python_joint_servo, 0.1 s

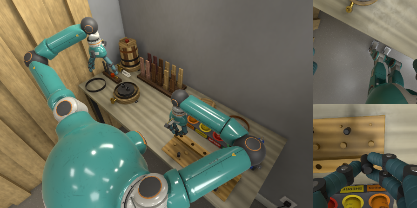R joints 97 49 -69 118 95 -91 0, 371 -60 983, 0 1 -100, 0 100 1, 4, tips 0 -12 144, 12 12 146, -12 8 146. L joints 123 111 -79 116 -60 110 -29, 306 398 1172, 0 0 -100, 42 -91 0, 126, tips 0 75 145, 12 -74 147, -12 -74 147. Torso joints 467. Base. Camera -46 -370 1726, 47 51 -72, 70 -72 -5
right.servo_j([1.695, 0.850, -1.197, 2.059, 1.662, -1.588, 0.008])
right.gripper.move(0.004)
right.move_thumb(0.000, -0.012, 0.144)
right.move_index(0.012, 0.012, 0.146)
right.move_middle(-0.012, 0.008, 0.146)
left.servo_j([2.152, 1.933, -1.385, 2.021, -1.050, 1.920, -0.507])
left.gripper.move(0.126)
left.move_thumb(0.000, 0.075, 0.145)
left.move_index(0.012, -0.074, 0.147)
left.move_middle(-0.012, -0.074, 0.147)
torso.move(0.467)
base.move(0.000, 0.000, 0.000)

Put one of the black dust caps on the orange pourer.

right.servo_j([1.752, 0.828, -1.160, 1.883, 1.718, -1.642, -0.122])
right.gripper.move(0.000)
right.move_thumb(0.000, -0.005, 0.142)
right.move_index(0.012, 0.007, 0.144)
right.move_middle(-0.012, 0.002, 0.144)
